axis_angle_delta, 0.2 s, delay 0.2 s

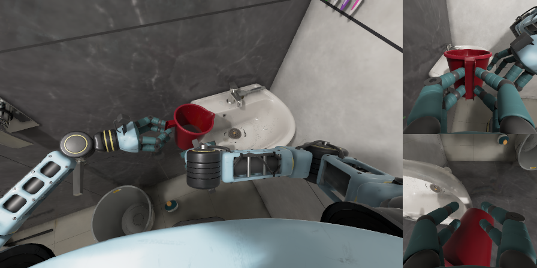R 347 -29 997, 52 -2 -86, -19 97 -14, 37, tips 19 -26 131, 19 26 131, -19 26 131, -19 -26 132. L 406 69 1057, 26 -92 -29, -96 -28 2, 11, tips 19 13 131, 19 -13 131, -19 -13 130, -19 13 130. Base. Camera 120 -7 1504, 51 -6 -86, -12 -99 0

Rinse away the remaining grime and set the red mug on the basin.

right position: 0.2 0.1 0.0; rotation: 0.35 0.73 -0.59 0.2; gripper: 2.0; thumb: 0.0 0.6 0.0; index: 0.0 -0.8 0.0; middle: 0.0 -0.8 0.0; ring: 0.0 0.8 -0.1
left position: 0.0 0.0 0.1; rotation: -0.95 -0.32 0.01 0.3; gripper: 0.0; thumb: 0.0 -2.6 -1.4; index: 0.1 3.9 -2.8; middle: 0.0 4.0 -3.2; ring: 0.1 -3.8 -2.7
base: 0.0 0.0 0.0
